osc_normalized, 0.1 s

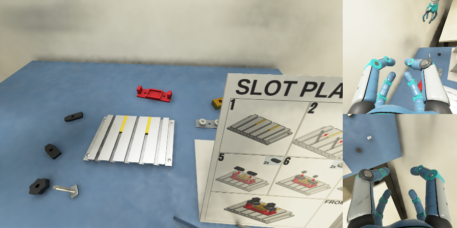R 431 -451 416, 46 -20 -86, 31 -88 37, 60, tips 0 -36 123, 37 0 123, 0 37 123, -37 0 123. L 403 164 528, 51 -83 -22, -78 -56 29, 30, tips 0 22 123, 22 0 123, 0 -22 123, -22 0 123. Base. Head -6 52. Camera 150 -8 353, 61 -6 -79, -10 -99 0

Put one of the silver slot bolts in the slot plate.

[0.004, -0.001, -0.002, 0.000, 0.000, 0.000, 0.06, 0.000, 0.000, 0.000, 0.000, 0.000, 0.000, 0.000, 0.000, 0.000, 0.000, 0.000, 0.000, 0.004, 0.004, -0.001, 0.000, 0.000, 0.000, 0.51, 0.000, 0.000, 0.000, 0.000, 0.000, 0.000, 0.000, 0.000, 0.000, 0.000, 0.000, 0.000, 0.009, -0.013, 0.099, 0.000, 0.000]
